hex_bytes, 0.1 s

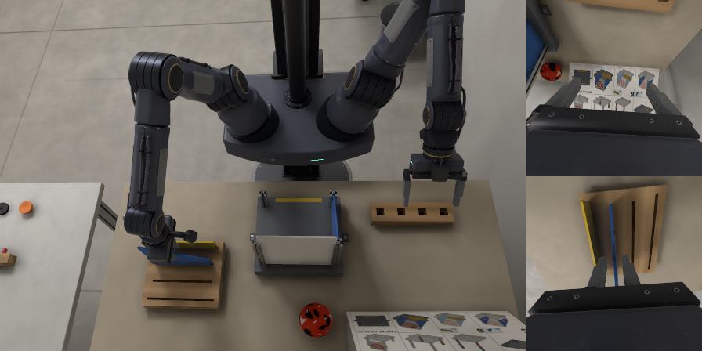R -343 1075 340, 0 100 0, -4 0 -100, 25. L 321 1005 428, -2 82 -58, 100 0 -4, 110. Base. Camera 2072, -8 89 46, 100 9 0

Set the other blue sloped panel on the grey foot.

8007F88A6800800800C6F800800800800800800000800800800
